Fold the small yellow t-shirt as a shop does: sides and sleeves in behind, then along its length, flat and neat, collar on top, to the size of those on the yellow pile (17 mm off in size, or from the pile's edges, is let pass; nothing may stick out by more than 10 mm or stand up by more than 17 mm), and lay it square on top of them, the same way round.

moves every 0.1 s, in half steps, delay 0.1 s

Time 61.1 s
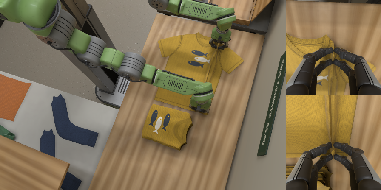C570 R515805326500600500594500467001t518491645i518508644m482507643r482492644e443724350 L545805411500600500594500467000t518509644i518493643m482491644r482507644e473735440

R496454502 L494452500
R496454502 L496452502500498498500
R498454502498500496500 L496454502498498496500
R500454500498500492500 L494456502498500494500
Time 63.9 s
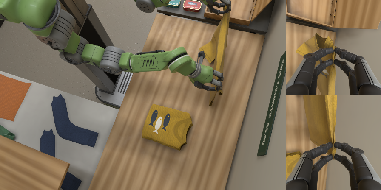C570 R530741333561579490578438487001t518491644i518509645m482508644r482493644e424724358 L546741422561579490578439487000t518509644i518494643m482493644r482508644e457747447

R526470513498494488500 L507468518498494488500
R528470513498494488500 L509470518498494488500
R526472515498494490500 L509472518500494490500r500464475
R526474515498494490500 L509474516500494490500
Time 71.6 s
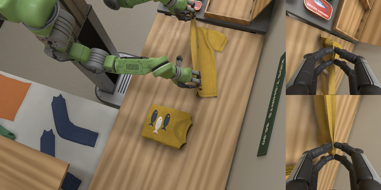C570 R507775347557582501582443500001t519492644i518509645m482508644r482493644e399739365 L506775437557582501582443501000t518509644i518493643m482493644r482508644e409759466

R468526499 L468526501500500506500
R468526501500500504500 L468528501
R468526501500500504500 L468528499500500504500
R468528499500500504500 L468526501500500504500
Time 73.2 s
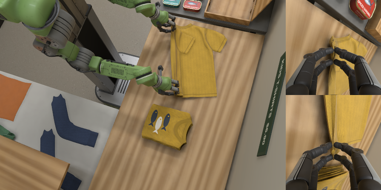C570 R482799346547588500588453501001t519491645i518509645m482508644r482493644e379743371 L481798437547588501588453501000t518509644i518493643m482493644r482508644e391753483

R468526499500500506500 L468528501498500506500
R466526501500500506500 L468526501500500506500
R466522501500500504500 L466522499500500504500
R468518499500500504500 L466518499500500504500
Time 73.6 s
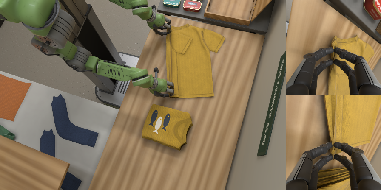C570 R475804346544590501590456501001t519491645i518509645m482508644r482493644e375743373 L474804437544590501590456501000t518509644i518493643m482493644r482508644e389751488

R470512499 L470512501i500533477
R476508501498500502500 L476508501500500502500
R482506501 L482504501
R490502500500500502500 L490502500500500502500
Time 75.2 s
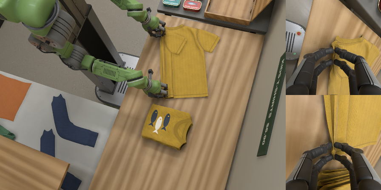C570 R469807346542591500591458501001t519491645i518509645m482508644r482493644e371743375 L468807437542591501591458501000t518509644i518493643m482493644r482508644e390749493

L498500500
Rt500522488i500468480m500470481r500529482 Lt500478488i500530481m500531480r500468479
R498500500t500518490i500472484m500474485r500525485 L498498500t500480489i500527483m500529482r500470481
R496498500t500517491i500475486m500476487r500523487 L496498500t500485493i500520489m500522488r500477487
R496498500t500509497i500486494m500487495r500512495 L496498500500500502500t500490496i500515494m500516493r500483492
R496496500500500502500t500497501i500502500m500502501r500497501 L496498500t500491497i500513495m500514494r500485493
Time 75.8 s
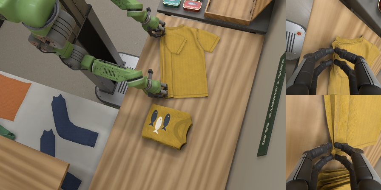C570 R468807346542591500591458501002t519491645i518509645m482508644r482492644e371743375 L467807437541591501591459501000t518509644i518493643m482492644r482508645e390749493

R496496498t500493502i500507502m500508503r500492503 L496496500t500497499i500504499m500506498r500494497
R496496498500500502500t500490501i500510502m500511502r500488503 L496496500500500502500t500506501i500492502m500494501r500506501
R496496500i500510502r500490502 L496496500t500508501i500488502m500490502r500510501
R496496500500500502500i500506500r500495500 L494496500500500502500t500508502i500488503m500489503r500510502
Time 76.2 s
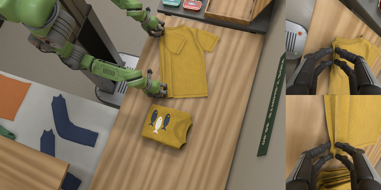C570 R467806346541591500591459501020t519482647i518517647m482517647r482482647e371743375 L466806437540592501591460501010t518514646i518488645m482488645r482513645e390749493

R494496500t500498500i500504500m500504500r500497500 L494496500t500507501i500491501m500491501r500509501
R494494500500500502500t500496500i500504500m500505500r500496500 L494494500498500502500m500494500
R494494500500500504500r500496500 L494494500498500504500t500505500i500495500m500495500r500505500
R494494500500500504500t500496500i500504500m500504500r500495500 L494494500500500504500i500496500m500496500
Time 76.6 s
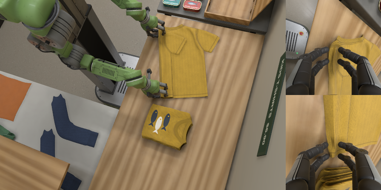C570 R466805346539592500592461501029t519478647i518522647m482522647r482478647e371742375 L465805437539592500592461501026t518521647i518479646m482479646r482521646e389748494

R496492500500500504500m500503500 L496492500t500504500i500496500m500496500r500504500
R498488500500500504500 L498488500500500504500
R498484500500500506500 L498484500500500506500e500498486
R498480500500500506500e510500496 L500478498500500508500e501500484
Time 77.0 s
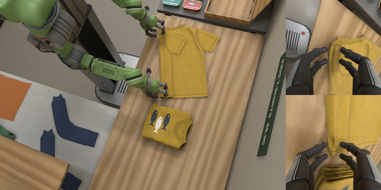C570 R465803346536593500593464501033t519475647i518525647m482525647r482475647e372741374 L464802437536593501593464501034t518525647i518475647m482475646r482525647e389749492

R502472500500500508500 L500472498500500508500e501504480
R500470500500500508500 L500470500500500508500e503506480
R500468500500500508500 L500468500500500508500
R500472500500500508500 L502472500500500508500
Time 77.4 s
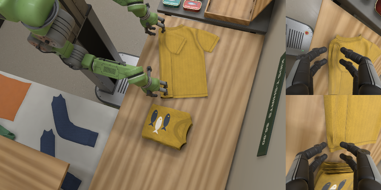C570 R465798346531595500595469501033t519475647i518525647m482525647r482475647e374740373 L464797437531595501595469501034t518525647i518475647m482475646r482525647e390749488

R500476500500500506500 L500478500500500506500
R500484500500500504500 L500486500
L500492500
R500498500 Le502494496
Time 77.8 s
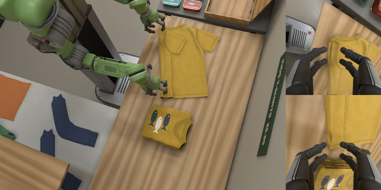C570 R465793346527596500596473501033t519475647i518525647m482525647r482475647e376739372 L464793437528596500596472501034t518525647i518475647m482475646r482525647e391750486

hold
hold
hold
R508498500500500502500 L510500498500502502500
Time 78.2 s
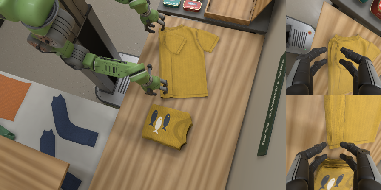C570 R465793346527596500596473501033t519475647i518525647m482525647r482475647e376739372 L464793437528596501596472501034t518525647i518475647m482475646r482525647e391750486

R518498501m500499500r500501500 L522498495500504504500t500499500i500501500m500501500r500499500
R528498501500500504500 L536496493502506506500
R536498499500500506500t500501500i500498500m500498500r500502500 L548494490502508506500m500501500
R542496499500500508500i500499500m500499500r500501500 L558494488502510506500t500499500r500499500
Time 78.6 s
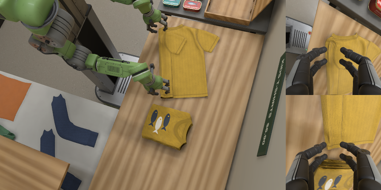C570 R471793346524597500597476501033t519475647i518525647m482524647r482476647e383739370 L471792435524597500597476497032t518524647i518476647m482476646r482525646e396753477

R546496499500500508500r500501500 L562496486502510508500
R546496501500500508500t500501500i500499500 L562496486502512508500t500496499i500506499m500505499r500494499
R546498501500500506500m500499500r500501500 L560496486502512508500t500499500i500501500m500502500r500498500
R546498501498498506500t500501500 L560496486502512506500t500497499i500504499m500504499r500496499
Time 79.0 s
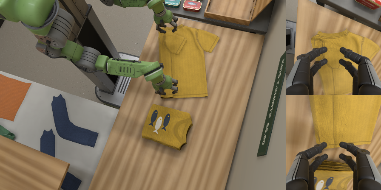C570 R480793346519598500598481501031t519477647i518523647m482524647r482476647e395738366 L483792433519598500598482489028t518522646i518478646m482478646r482522646e410757466

R544498501498500506500 L560496486502512506500t500501500i500499500m500499500r500501500
R544496501500500506500t500504499i500494498m500494498r500506498 L560496486502512506500t500500501
R542496501500500506500t500502500i500498500m500498500r500502500 L558498486502512506500t500501501
R542498501500500506500t500503499i500495499m500495499r500505499 L560498486502512506500t500497499i500505499m500505499r500495499
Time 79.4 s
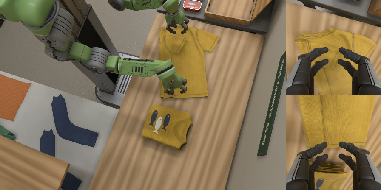C570 R490793346514599500599486501025t519479646i518520646m482520646r482480646e407735364 L496791430513599500597487480028t518522647i518479646m482478646r482521646e424756459

R542498501500500506500t500499501i500501501m500501501r500499501 L558498486500512506500t500499500i500501501m500501501r500499501
R542500501500500506500 L558500486500512504500t500497499i500502500m500502500r500498500
R542500501500500504500t500499500i500501500m500501500r500499500 L558502486500512504500t500494498i500506498m500506498r500494498
R542504501500500504500t500501500i500501500m500501500 L558506486502512504500t500500501i500499500m500500501r500501500
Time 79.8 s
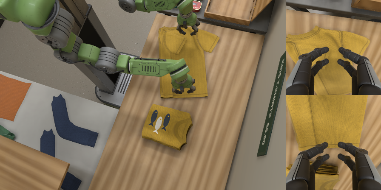C570 R499793346509600500600491501025t519479647i518520647m482520647r482480647e419732362 L509792426508600500595492471023t518520646i518481646m482480646r482519646e438753454

R542508501500500504500i500499500m500499500 L556510484500512504500t500502501i500499501m500499501r500501501
R542512501500500504500i500500501m500500501 L556514484500514504500t500503501i500497501r500503501
R540514501500500504500t500501500i500499500m500499500 L556516486500514504500i500499501r500501501
R540516501498500504500 L556518486500514504500
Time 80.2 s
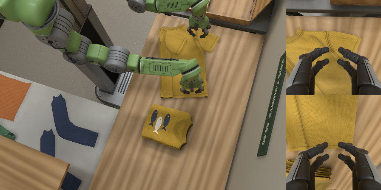C570 R508795346505600500600495501024t519480647i518520647m482520647r482480646e431728360 L522795423504600500592497462023t518520647i518481646m482481646r482519646e451749450

R540518501498500504500 L556520484500514504500t500499500m500501500
R536516503500500504500r500501500 L550520484500512502500m500500501
R532514501 L544518487498510502500m500499500
R524512499500500502500 L534514491498508500500m500499500
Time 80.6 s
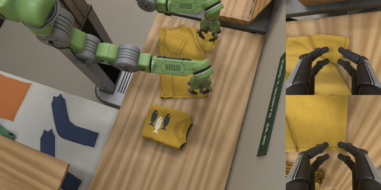C570 R517800347501600500600499501023t519480647i518519646m482519646r482480646e442723359 L534800420500600501588500453023t518519646i518480647m482481647r482520647e462743446

R514508500 L522508495500506500500
R506502502 L508502498
hold
L498498500m500501500
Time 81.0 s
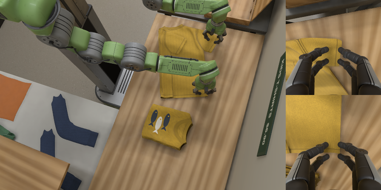C570 R521802346500600500600500501023t519480647i518519646m482519646r482481646e446722359 L538802419499600500586501450023t518519646i518480647m482480647r482520647e466741445

L498498500
hold
hold
R496496500
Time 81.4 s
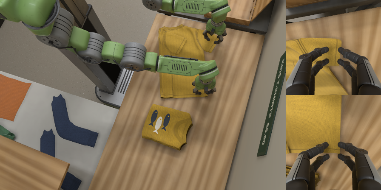C570 R520801346500600500600500501023t519480647i518519646m482519646r482481646e446722359 L538802419499600500587501450023t518519646i518480647m482481647r482520647e466741445

hold
hold
hold
R496502500 L498502500
R496506500 L498504500
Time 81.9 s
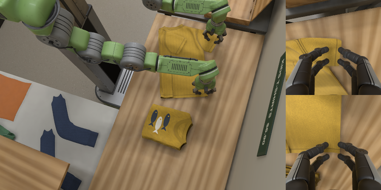C570 R520801346500600500600500501023t519480647i518519646m482519646r482481646e445722359 L538802419499600500587501450023t518519646i518480647m482481647r482520647e466741445

R496508500 L498508500
R496510500 L498510502500502498500
R496514500 L496512502
R494514500 L494514500
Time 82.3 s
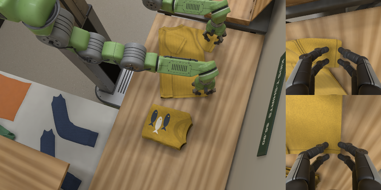C570 R520804346500600500600500501023t519480647i518519646m482519646r482481646e446722359 L538804419500600500586500449023t518519646i518480647m482481647r482520647e465741445

R496514500 L496514500
R494514500 L496512500
R496510500 L498508500
R496506500 L498504500
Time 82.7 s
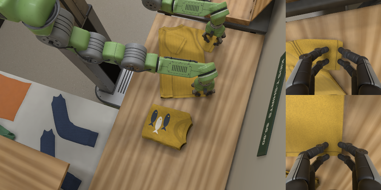C570 R519807346500600500600500501023t519480647i518519646m482519646r482481646e446723359 L538807419500600500586500449023t518519646i518480647m482481647r482520647e465741445

L498500500
hold
hold
hold
